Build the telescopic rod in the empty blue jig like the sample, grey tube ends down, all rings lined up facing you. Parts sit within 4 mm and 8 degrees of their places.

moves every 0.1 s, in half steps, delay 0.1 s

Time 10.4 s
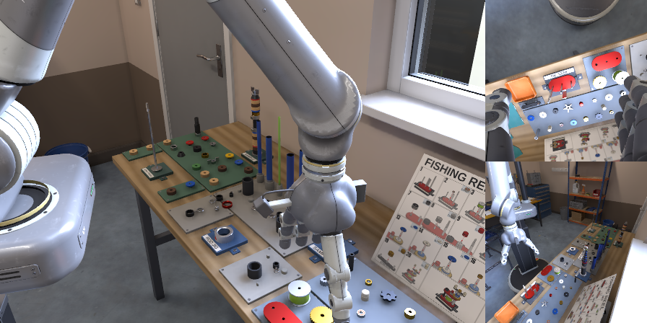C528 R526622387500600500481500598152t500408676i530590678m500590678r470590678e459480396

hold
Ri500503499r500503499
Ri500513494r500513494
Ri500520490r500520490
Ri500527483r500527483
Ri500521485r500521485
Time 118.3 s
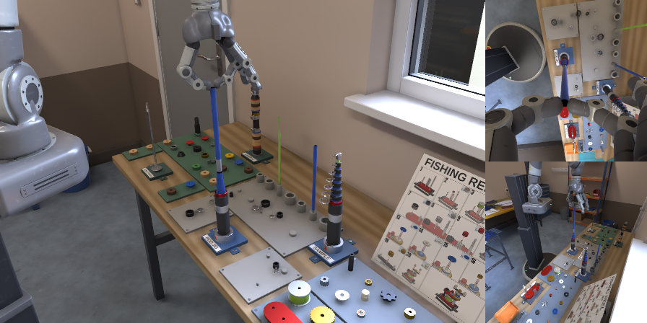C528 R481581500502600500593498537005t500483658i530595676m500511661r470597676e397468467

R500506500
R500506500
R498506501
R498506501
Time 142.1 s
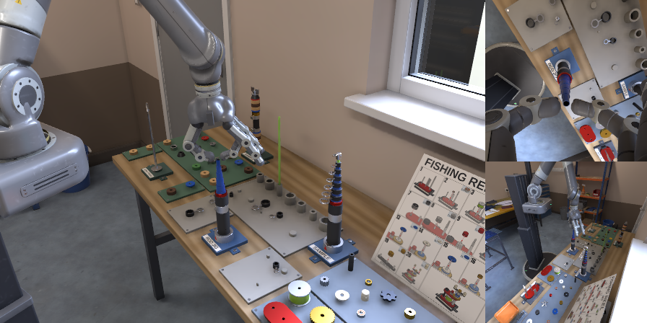C528 R480628500505600501600495502013t500481658i530611668m500517659r470608669e412485499

R522488527503518501500i500511491r500511492
R537528551504530500500t500492500r500509493
R549558561504540500500i500504496m500503500r500506495
R546568560506546499500i500502498
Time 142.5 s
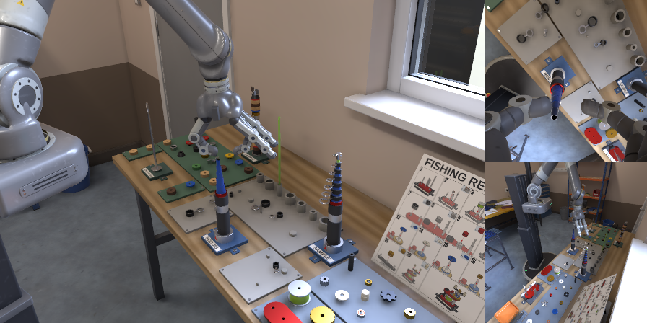C528 R487629508505600502599495484038t500468658i530623658m500530661r470622659e413488504

R543568553507550497500e526576565
R539570550507552497500r500501499
R537572551506552495500
R539572550506554495500
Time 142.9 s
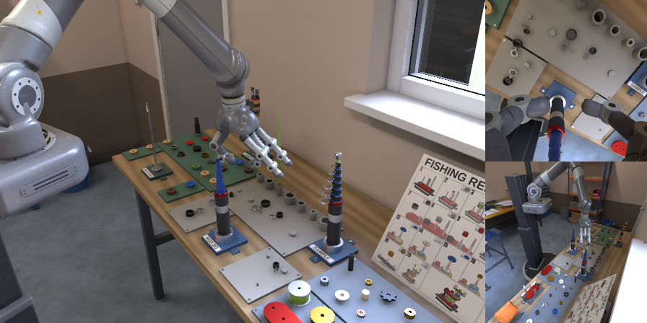C528 R497647521508600504583496444040t500467658i530624657m500531660r470624657e420510522

R538572548506554495500
R536572547506552493500
R536576547506552493500
R535580546505550491500
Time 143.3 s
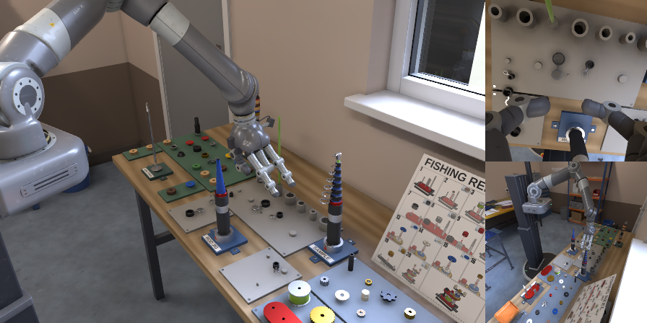C528 R504661531512599503557496418040t500467658i530624657m500531660r470624657e422525529

R533582542505544491500
R526578536504538494500
R518566525502528495500
R510548513502518495500
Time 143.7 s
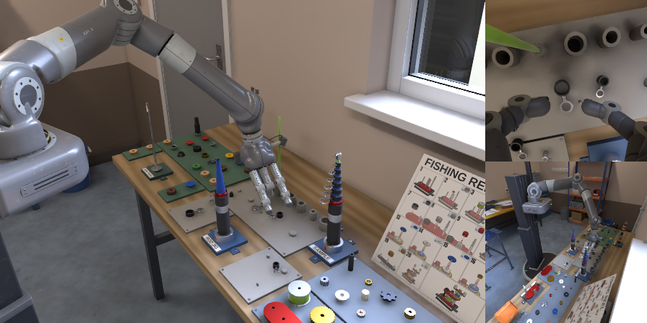C528 R511678539516599500528496404040t500467658i530624657m500531660r470624657e422546536

R504528505503510496500
hold
hold
hold
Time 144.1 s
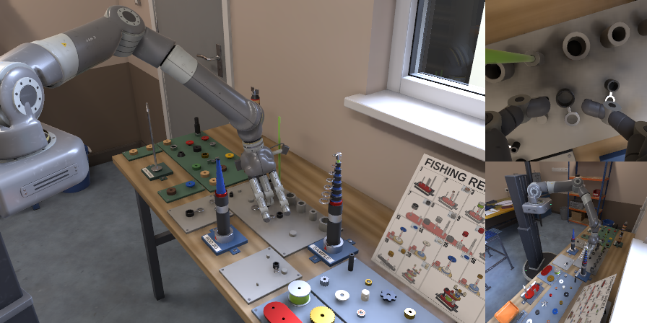C528 R512684540518598500522496402040t500467658i530624657m500531660r470624657e423553537

hold
R500512500
R500524500e497528504
R500526500e499526503
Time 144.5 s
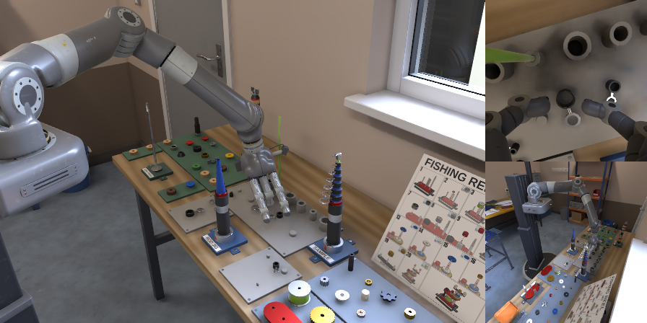C528 R512686540518598500522496402040t500467658i530624657m500531660r470624657e423556537

R499522503t500505500m500495500e504518500
R500514500t500506500e502508499
R499510498m500495500e502506499
R500504500t500503500m500495500e500504500
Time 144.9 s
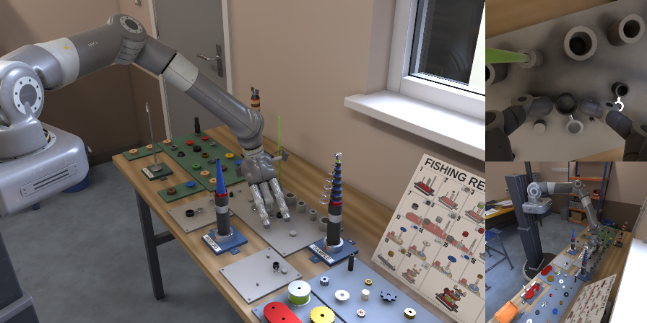C528 R512690540518598500522496403032t500471658i530624657m500527660r470624657e423559537

Rt500502500m500495499e500502500
Rt500502500m500495500
Rt500499500m500499500
Rt500499500i500499501m500498499r500499501
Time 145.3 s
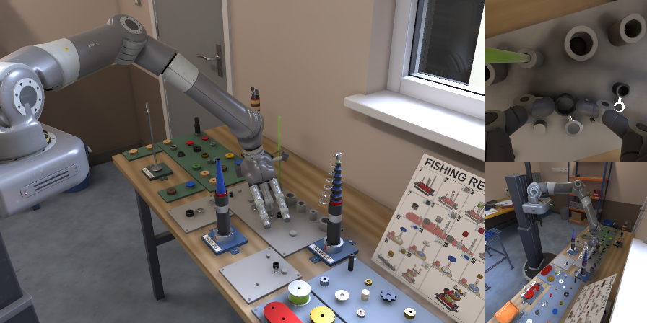C528 R512690540518598500522497403026t500473658i530624657m500522661r470624657e423559537

Rt500501499i500495505m500495497r500494505
Ri500493506r500493506
Rt500503499i500492506m500495498r500492506
R500496500i500492506r500492506
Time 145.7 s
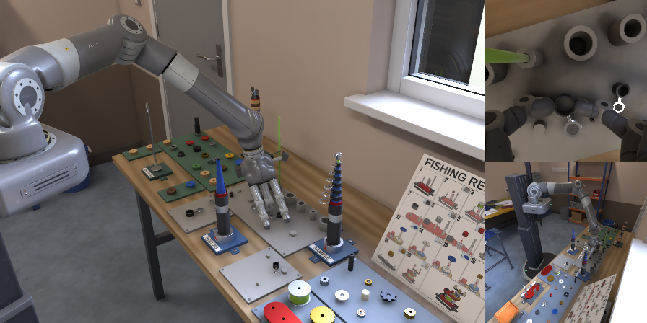C528 R512690540518598500522496402025t500473657i530617663m500521659r470619661e423559537

R500476500i500492506r500492506
R499450503500500500500t500504499i500492505r500492506
R498416501i500492505r500492505
R498390496i500492505m500495499r500492505
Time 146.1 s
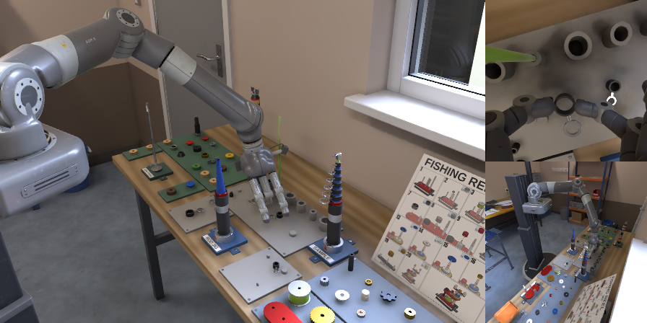C528 R511679540518598500522496403024t500473657i530607670m500521659r470610668e421551537

R498376490500502500500t500503499i500492504m500496499r500492505
R494374487m500495498r500492504
R489374485i500496502r500493504e462420489
R484376479i500498501
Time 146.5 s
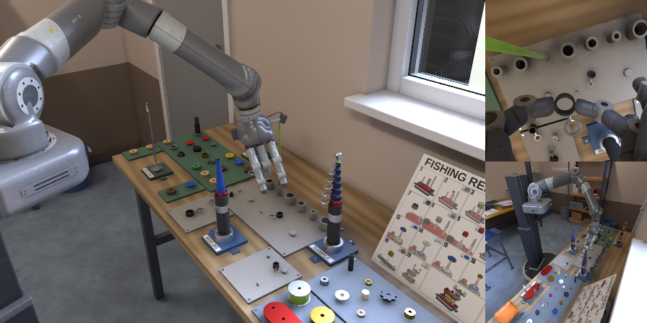C528 R510651538519598501521497402024t500474657i530600674m500521660r470600674e413531535

R477380471498502501500i500498501
R470388459
R457404441
R445424424
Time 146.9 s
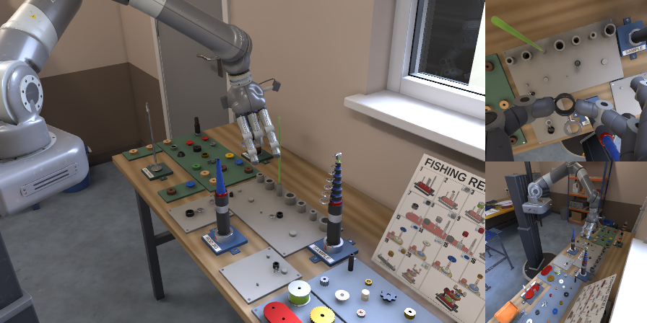C528 R503627529519598500520496402024t500474657i530598675m500521660r470598675e403512528

R433454410
R427480402e457444461
R430498407e466456465
R438506419498502501500e476462467
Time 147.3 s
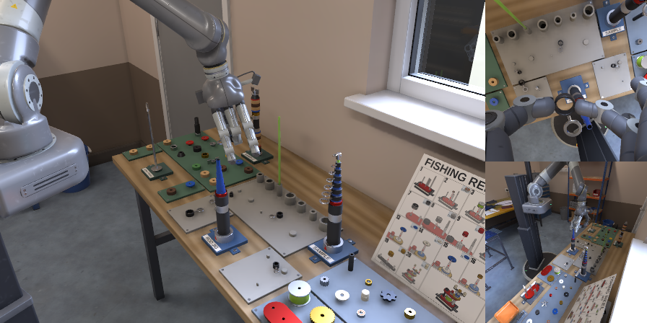C528 R490621511519598501520497402024t500474657i530598675m500521660r470598675e395500521

R455512442e490476478
R472516464e500490491
R488512484e502500499
Rt500502499i500502499m500497499r500502499e501504502
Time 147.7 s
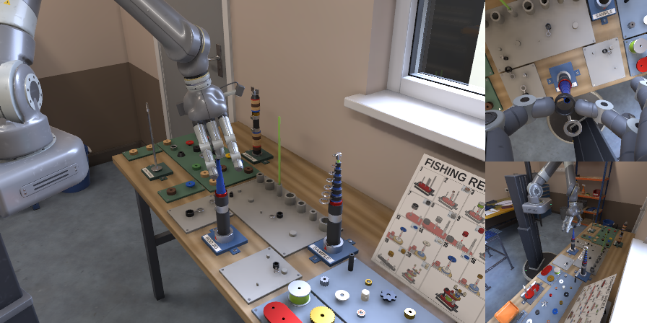C528 R481624500519598500520496402024t500474657i530598675m500521660r470598675e392494516

Ri500506497r500506497
R500500500498500501500i500508496r500508495
R500500500i500508496r500508495
Ri500506497m500497499r500506496
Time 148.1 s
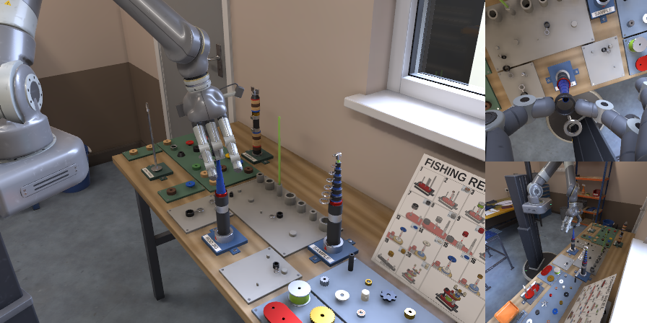C528 R481624500518598499520495402024t500474657i530604672m500521660r470604672e392494516

R500504500501500502500
R501522497504500505500i500502498r500503498
R502542495507500506500
R503552496
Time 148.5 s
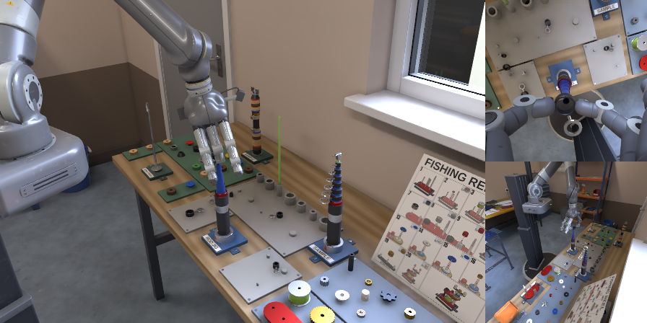C528 R481629499516599502520499402024t500474657i530609669m500521660r470609668e398495516

R501552497
R498552501i500500501m500496499r500499501
R500552500i500497502r500497502
R502540499t500503499i500495503m500495498r500495503
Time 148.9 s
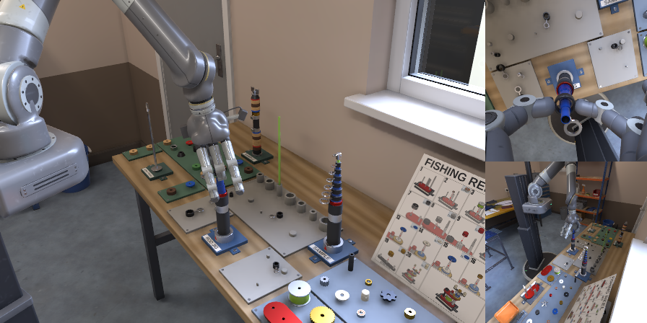C528 R481641499515599502520499402024t500474657i530609669m500521660r470609669e406501520

R500526500t500504499i500495503m500494498r500493504
R498518501t500503499i500494503m500495498r500494504
R500516500t500502500i500498501m500497499r500498501
R502516499i500502499r500503498
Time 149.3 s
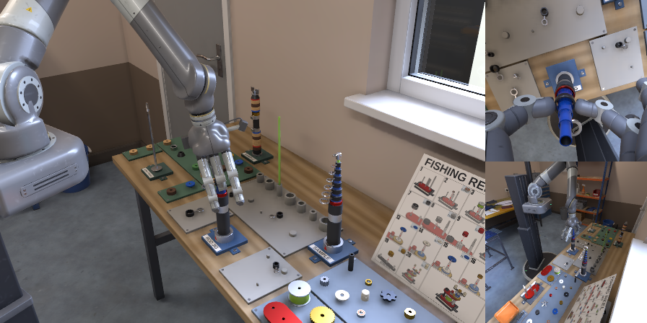C528 R481646499515599502520499402024t500474658i530602672m500521660r470602673e409504521

R500520500t500502499i500505497r500506497
R500520500i500505497r500506497
R500516500t500502499r500502499
Rt500501500i500499501m500499500r500498501
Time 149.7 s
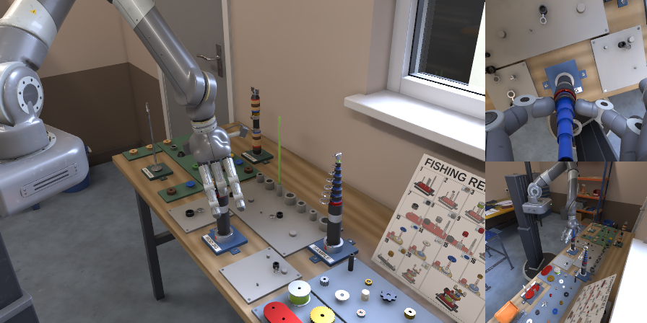C528 R481650499515599502520499402024t500474658i530608669m500521660r470608669e411507523

Rt500499500i500497502m500501500r500496502
Rt500497500m500502500
R500500500t500496500m500503500
Rt500495500m500504500
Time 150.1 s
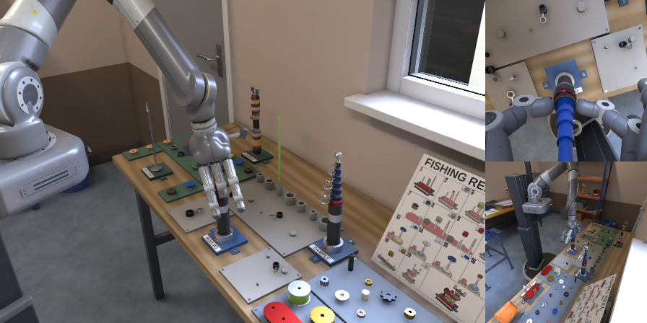C528 R481650499515599502520499402028t500472658i530605671m500523661r470605671e411507523

Rt500495500i500509494m500508500r500510494
Rt500497500i500514490r500515490
Ri500515490m500504499r500515489
R500498500i500511492r500510492
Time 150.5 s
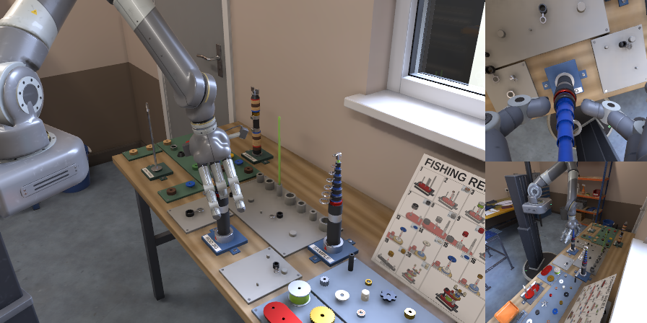C528 R481650499515599502520499402039t500467658i530615664m500530661r470616664e411507523

R500482500500502500500i500506495r500506495
R496460500i500503497
R472444506499504503500r500502498
R445438515498508505500t500502500m500498500
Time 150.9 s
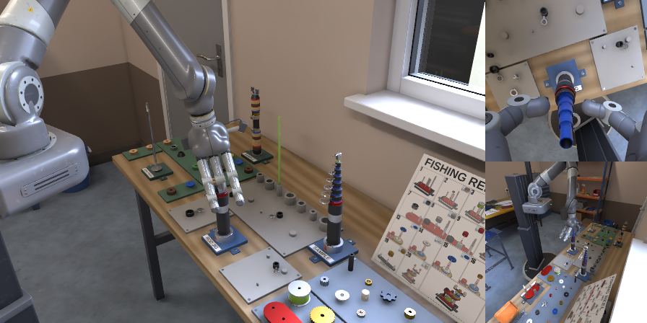C528 R479642500515599502518499402041t500467658i530621661m500531660r470624658e405501520

R420472522498510505500i500503497r500499500
R405522527496510506500i500504496m500499500r500501499e427506514
R406556535497510508500t500502500i500504496m500498500r500501500e443534534
R416570542497512508500t500501500i500505496m500500501
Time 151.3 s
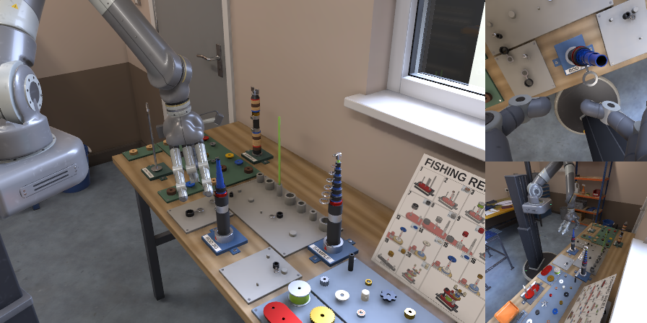C528 R462642505511599499511498401037t500468658i530620661m500529660r470624657e392499520

R441578552497514508500
R466582569498512510500
R492586577500510509500i500504496
R509590575499510507500i500503497
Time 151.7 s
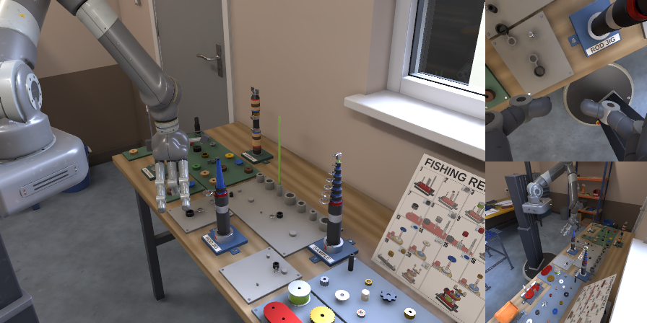C528 R450660518505600496502496400037t500469658i530623659m500529661r470624657e385513530

R516588561501510506500
R513582547502508504500
R511566528501504502500
R506546513501502502500
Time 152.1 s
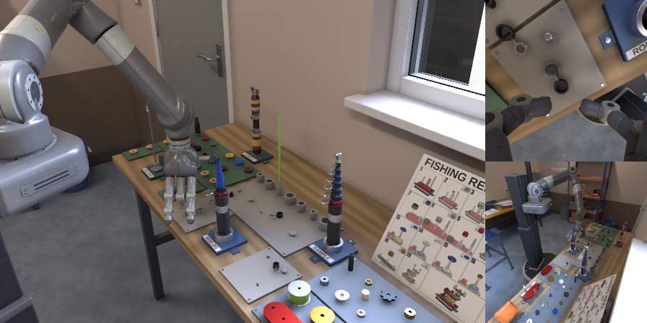C528 R453679530500600495495495400037t500469658i530622659m500529661r470624657e389532539

R504524503503502501500
hold
hold
hold
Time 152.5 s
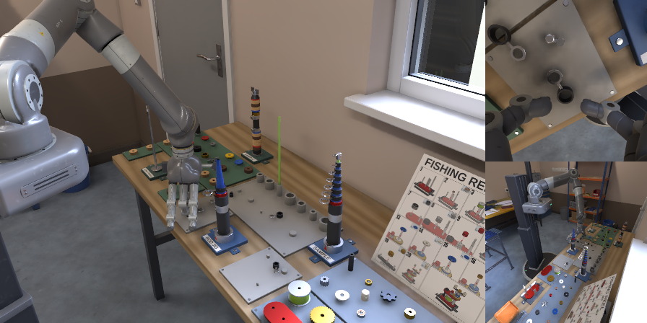C528 R453684531500600496494496400037t500469658i530622659m500529661r470624657e392538541

R500512500
R500524500
R500524500e501526506
R501520502t500504500i500502498m500495499
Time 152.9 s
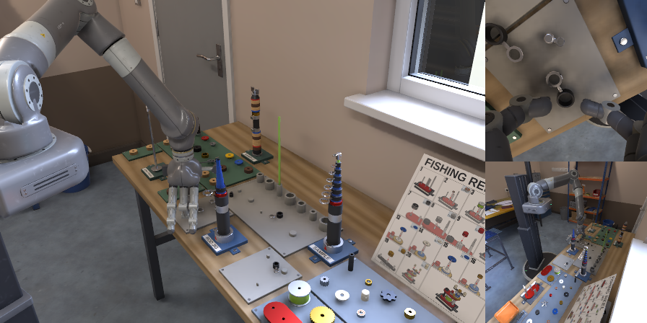C528 R453687531500600496494496400037t500469658i530622659m500529661r470624657e393540541

R500514500t500505500
R500510500m500495499
R500504500500500500500t500503500i500503497m500495500
R500500500t500502500m500495500
